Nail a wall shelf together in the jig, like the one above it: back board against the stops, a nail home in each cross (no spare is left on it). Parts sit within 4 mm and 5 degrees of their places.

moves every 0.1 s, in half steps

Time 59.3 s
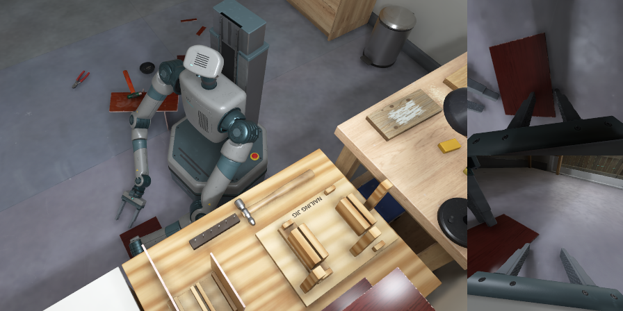C558 R360995440458558430414500551080e382919563 L392995401487597522550526418051e474901418

R500504500 L500502500
R500504500500500500500 L500502500
R500506500 L500504500
R500498500 L500498500
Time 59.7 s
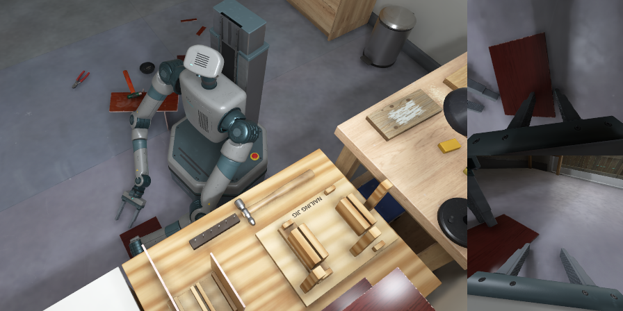C558 R360995440458557430414500551080e383919563 L392995401487597522550526418050e473901419

hold
hold
hold
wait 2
L499498502
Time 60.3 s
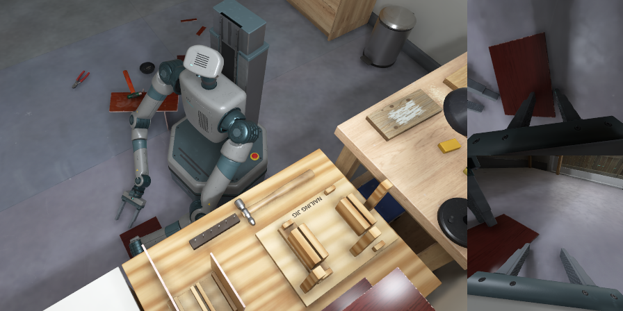C558 R360995440458558430414500551080e382919563 L392995401487597522550526418051e474901419

R500500500 L498498504
L497498505
L497498507
L497498507
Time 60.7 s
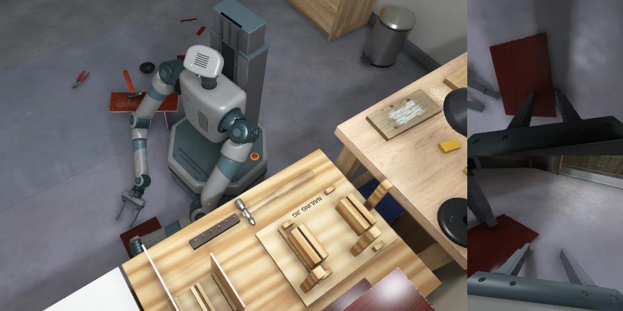C558 R360995440458558430414500551080e382919563 L391995401487597522550526417051e473901419

L497498507
L497498507
L497498507
L496498509
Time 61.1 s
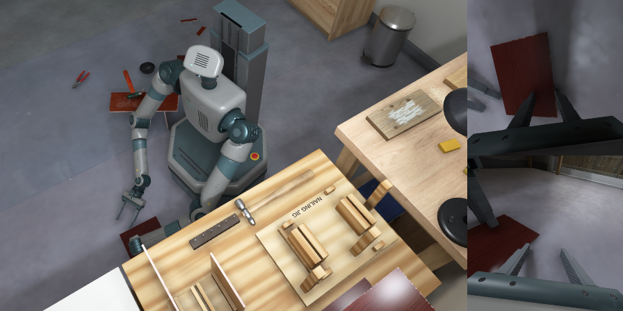C558 R360995440458558430414500551080e383919563 L391995402487597522550526417051e473902419

L497498507
L497498507
L495498506
L494498508
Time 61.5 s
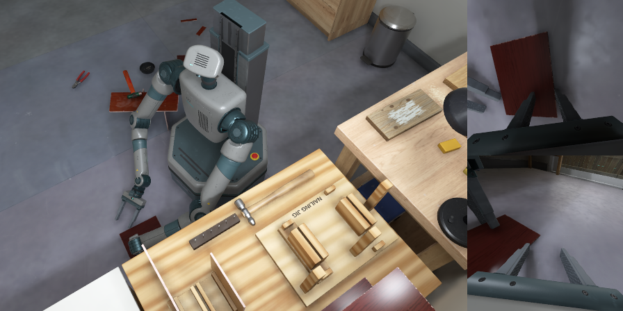C558 R360995440458558430414500551080e383919563 L390995403487597522550525417051e473902420

L493498510
L492498512
L492498512
L492498512
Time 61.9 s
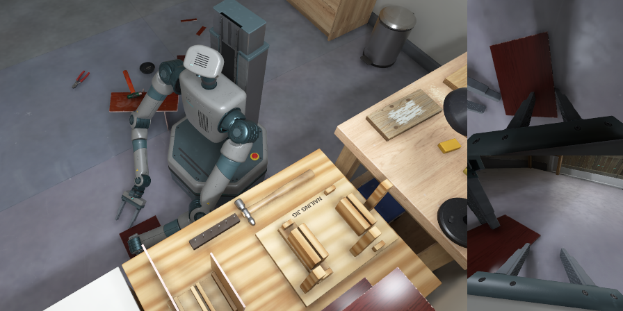C558 R360995440458558430414500551080e382919563 L390995404488597521550525417052e473902420

R500498500 L500498500500500500500
L500498500501500503500
hold
hold
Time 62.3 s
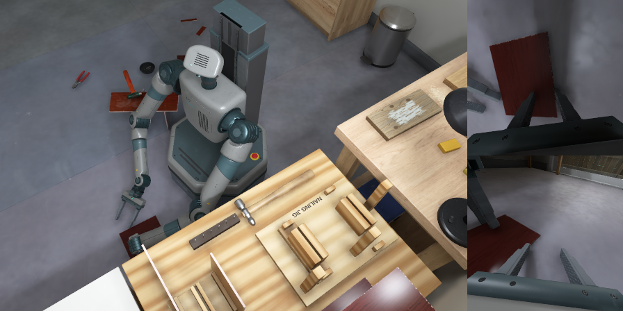C558 R360995440458558430414500551080e382919564 L390995403487597521550525417051e473902420

L499498502502500501500
hold
L499498502502500501500
R501498498 L498498504
R502500496 L497498505
R503500495 L497498507
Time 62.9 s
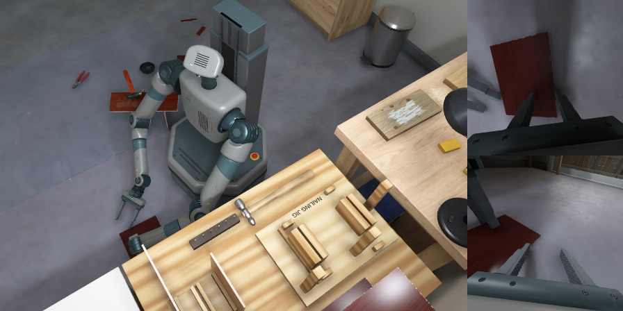C558 R360995440458558430414500551080e382919564 L390995403487597522550525417051e473902420

L496498509
hold
R503500495 L497496507
L497492507
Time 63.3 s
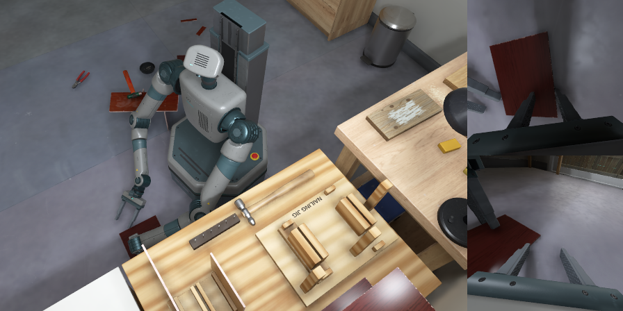C558 R360995440458558430414500551079e382919563 L390995404487597521550525417052e473902420

L495486506
L495478506
L495472506500500500500
L495466506498500499500
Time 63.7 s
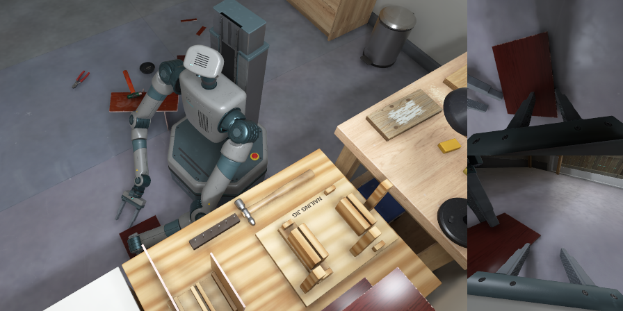C558 R360995440458558430414500551079e382919563 L390994404487597521550525417052e474902419

L494460508
L493454510498500499500
L491450514498500499500
L490448515496502498500
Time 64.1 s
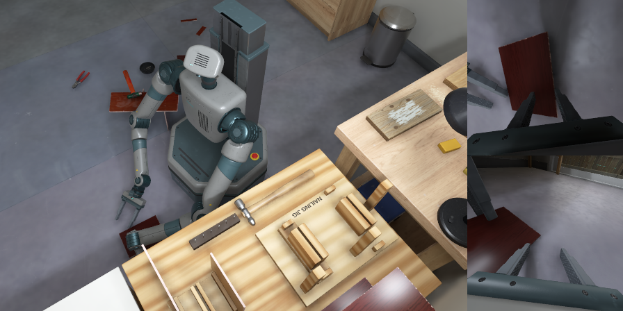C558 R360995440458558430414500551079e382919563 L390986404489598519551522417052e476901417

L490450517
L489452519498500499500
L488456521498500499500
L487458523496500498500
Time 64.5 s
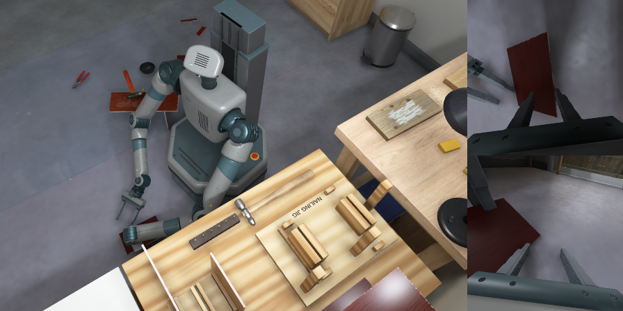C558 R360995440458558430414500551079e382919563 L388979406490598516550519416051e476900415

L487462523
L488470521498500499500
L490476517
hold
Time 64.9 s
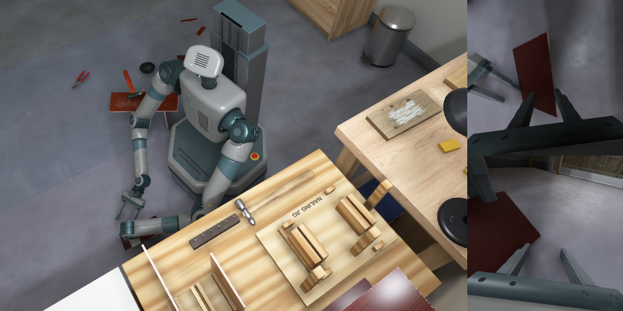C558 R360995440458558430414500551079e382919563 L387973409492599514551516415051e475899415

L496492509
hold
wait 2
R503500495 L497500505
L496500509
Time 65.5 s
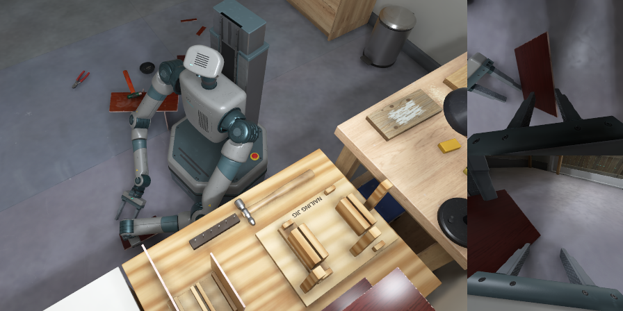C558 R360995440458558430414500551079e382919563 L386972410492599514551516415051e475899415

L494496513500500500500
L492490516
L488482521500500500500
L485476526500500500500e488502512
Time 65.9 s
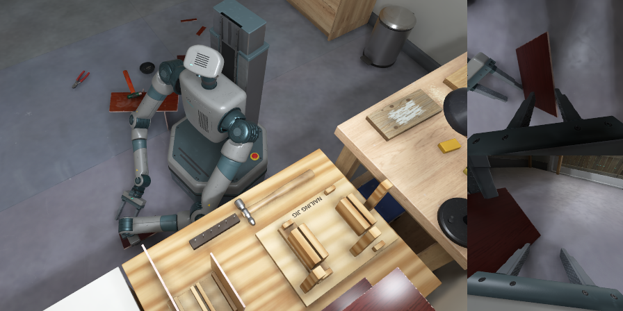C558 R360995440458558430414500551079e382919563 L385970411493599513551515415052e474898415

L482472533498500499500
L479468539498500499500
L477468542496502498500
R502500496 L475470543
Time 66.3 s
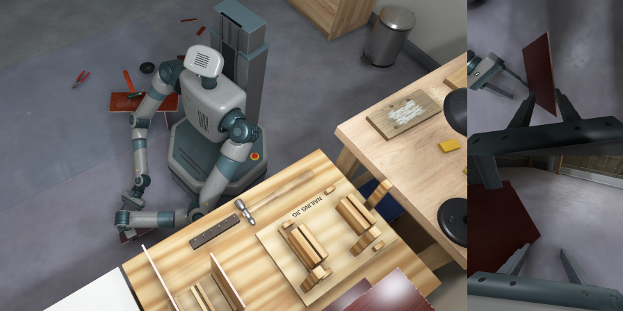C558 R360995440458558430414500551079e382919563 L383965415494599510551512415052e471898417

L475474543497502501500
L476478542497500501500
L478482541498500499500
L481488535498500499500
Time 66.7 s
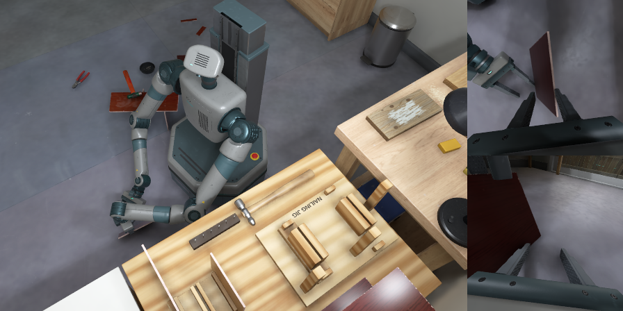C558 R360995440458558430414500551079e382919563 L379960422496600507551508414051e466896419

R503500499 L484492528
L489496523
hold
hold
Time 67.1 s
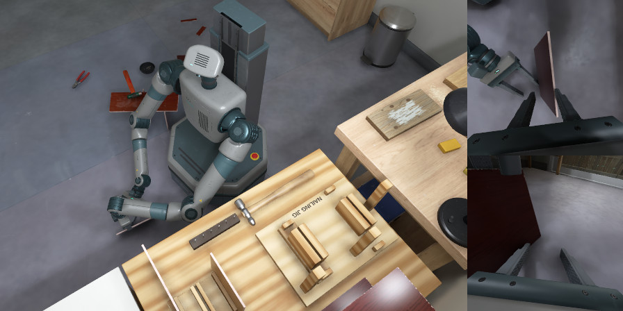C558 R360995440458558430414500551080e382919563 L377958426496600506551507414051e464896420

hold
hold
L497504507500500500500
L494502513
R501500498 L490500522
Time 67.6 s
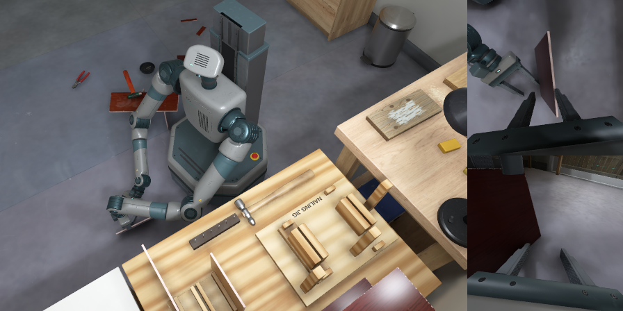C558 R360995440458558430414500551080e383919563 L376958426497600506551507414051e463895421

R500498500 L485498526498500499500
R499498502 L483498532
R497496505 L481498535498500499500
R495494511 L480498537498500499500
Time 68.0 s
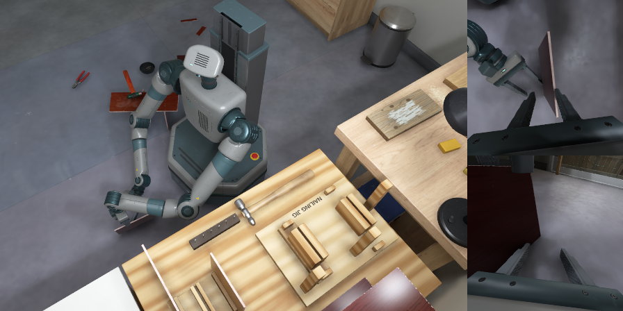C558 R360995440458558430414500551080e382919564 L374956431498600504551504414051e459895423

R493490514 L477500538498500499500e473486514
R491484522 L480502537496500500500e474486512
R492480525 L483504532
R494484522e499500526 L488504521
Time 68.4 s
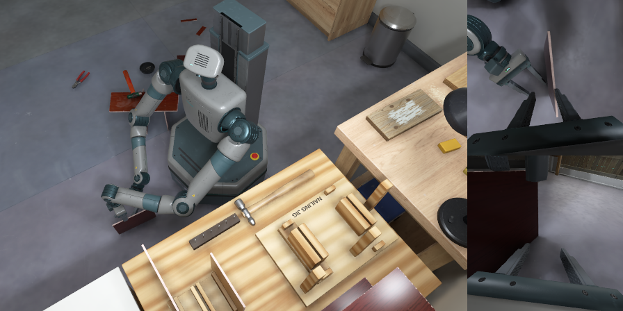C558 R359993443458558430414500551080e380918567 L370955437499600501551502414051e455892426

Re515510520 L495506511500500500500
Re529518514 L498506504
R505484509500502500460 L498506504
R513458528500506500500e514506540 L497506505
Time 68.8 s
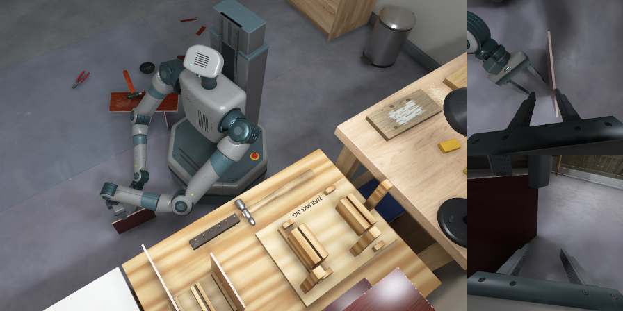C558 R359992445458558430414500551065e383920570 L369955439500600501551501414051e453892427

R528426543500512500500 L497506507
R549406546500518500500 L497506505
R566392538497524501500
R575390534499528502500 L500506500
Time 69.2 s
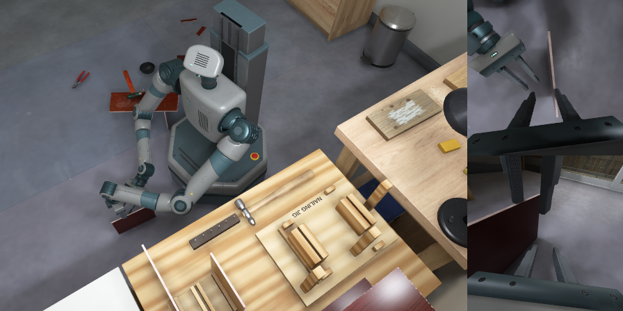C558 R365978452452558434419500559040e385921578 L369955440500600501551501414051e453892428

R577388533499528502500
R577386533499528502500
R578388527499530502500e558530468
R581392517500532500500e539522432
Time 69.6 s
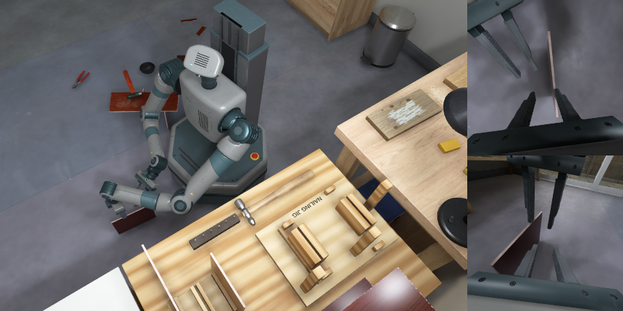C558 R377962457444558441428500569040e394925578 L369955440500600501551501414051e453892428

R579408489500534500500e518510389
R569436453500534500500e503498346
R553464432499530502500e498488337
R537484433499524502500e499484364
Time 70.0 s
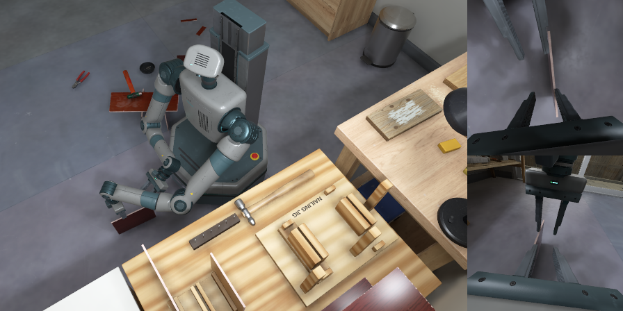C558 R390948452433558454443500582040e396926557 L369955440500600501551501414051e453892428

R520492454
R511496477500508500500
R504498491
hold
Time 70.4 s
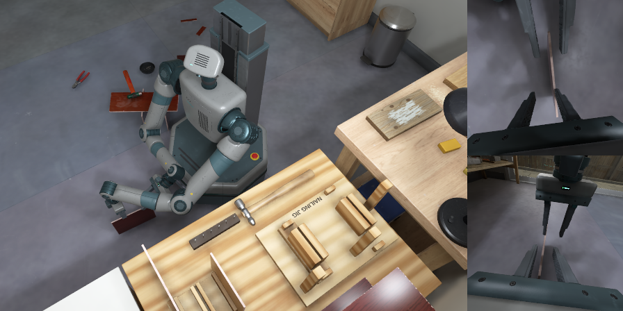C558 R393947447429557458449500586040e397924546 L368955440500600501551501414051e453892428

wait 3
R500500500
hold
hold
R495510496
R488522492
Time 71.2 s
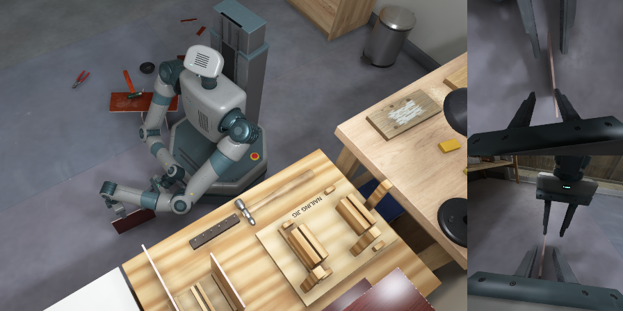C558 R392948446429557458449500586040e397925546 L368955440499600501551501414051e453892428

R475544483500502500500
R465558476500504500500
R459562474
R461556475
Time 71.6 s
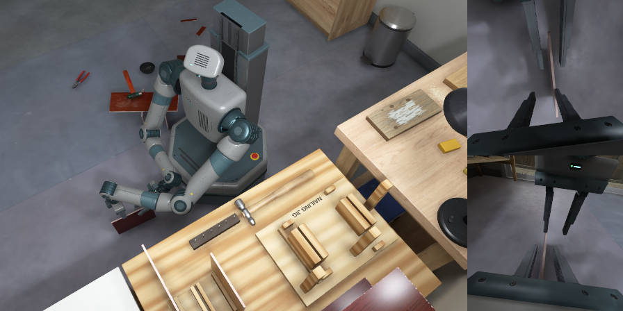C558 R387956443428557460451500587040e397924545 L368955440500600501551501414051e453892428

R467544480
R474532485501500498500
R484518492
hold
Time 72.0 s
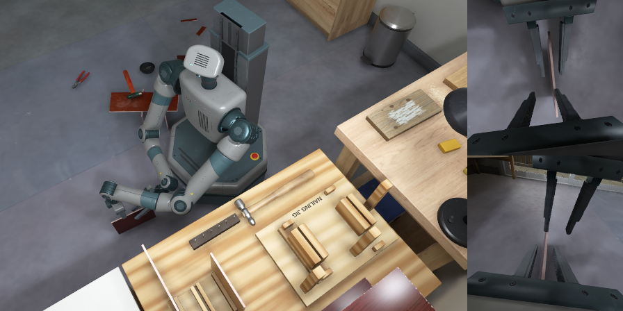C558 R382963440429558460451500587040e396924544 L368955440499600501551501414051e453892428

hold
R500498500500500500460
hold
hold
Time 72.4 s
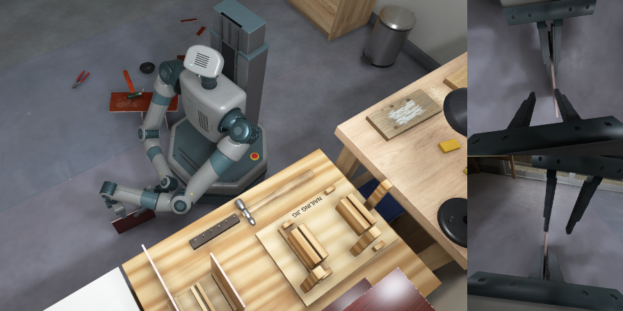C558 R382963440429558460451500587005e396924544 L368955440499600501551501414051e453892428

hold
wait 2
L502494496
L502480496
L503450495
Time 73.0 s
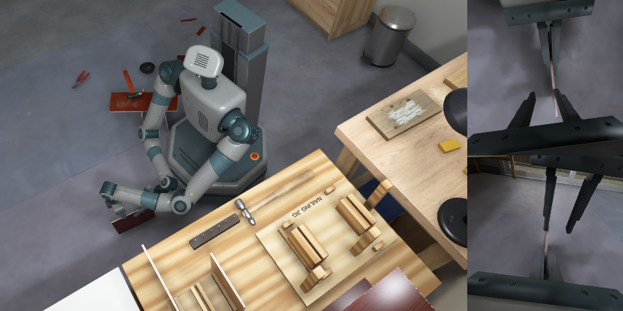C558 R382963440429558460451500587005e396924544 L369954440499600501551501414051e453892427

L506424487e499462460
L520422463503500504500e519462438
L537436433509500504500e543470425
R500490500 L552456410513500506500e566488423
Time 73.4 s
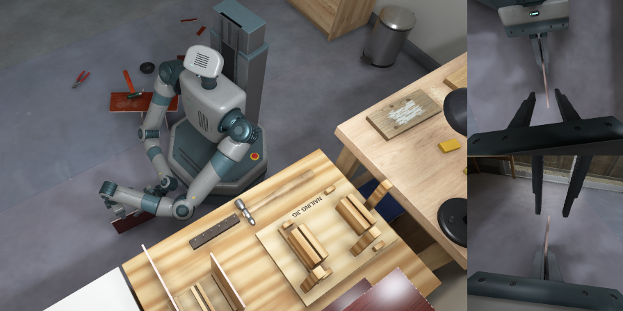C558 R382963440429558460451500587005e396924544 L372942433497600504551504414051e456886419

R500480500 L556470398514500507500e574494429
R500462500 L555478400512500508500e574498438
R500448500 L550482409513500506500
R500436500 L540486431509500504500
